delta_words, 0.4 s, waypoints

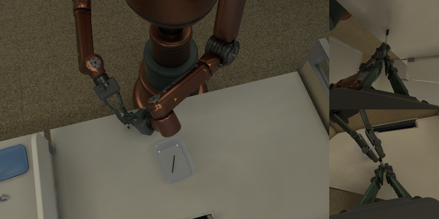R -184 1240 489, 47 56 -68, -83 0 -56, 7. L -167 1188 475, -62 70 36, -55 -5 -84, 7. Camera 1338, -1 92 39, 100 1 0

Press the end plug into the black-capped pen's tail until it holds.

R right 1 up 3 tipaway 0 close 7 L down 13 tipright 1 close 7
